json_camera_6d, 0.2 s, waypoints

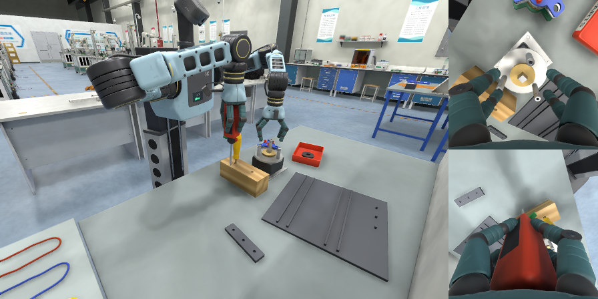R 25 -72 642, -2 89 46, -24 -44 86, 16, tips 20 -15 129, 19 17 130, -19 19 131, -19 -17 130. L 191 -53 846, -2 90 44, 100 2 1, 66, tips 19 41 131, 19 -41 131, -19 -41 131, -19 41 131. Base. Camera 476, 2 -90 -44
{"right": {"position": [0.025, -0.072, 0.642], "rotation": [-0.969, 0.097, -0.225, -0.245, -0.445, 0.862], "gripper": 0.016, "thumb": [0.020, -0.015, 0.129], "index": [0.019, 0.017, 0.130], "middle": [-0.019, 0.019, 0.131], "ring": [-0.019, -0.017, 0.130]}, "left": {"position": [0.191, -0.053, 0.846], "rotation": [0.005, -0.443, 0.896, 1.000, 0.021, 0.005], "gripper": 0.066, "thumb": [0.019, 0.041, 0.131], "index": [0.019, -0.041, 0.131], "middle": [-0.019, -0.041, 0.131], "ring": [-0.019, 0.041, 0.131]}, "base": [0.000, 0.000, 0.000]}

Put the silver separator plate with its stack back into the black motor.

{"right": {"position": [0.025, -0.075, 0.641], "rotation": [-0.971, 0.092, -0.221, -0.239, -0.449, 0.861], "gripper": 0.002, "thumb": [0.018, 0.012, 0.114], "index": [0.019, -0.024, 0.101], "middle": [-0.019, -0.024, 0.100], "ring": [-0.018, 0.024, 0.100]}, "left": {"position": [0.191, -0.067, 0.873], "rotation": [0.214, -0.430, 0.877, 0.977, 0.115, -0.182], "gripper": 0.067, "thumb": [0.019, 0.042, 0.131], "index": [0.019, -0.041, 0.131], "middle": [-0.019, -0.042, 0.131], "ring": [-0.019, 0.041, 0.131]}, "base": [0.000, 0.000, 0.001]}
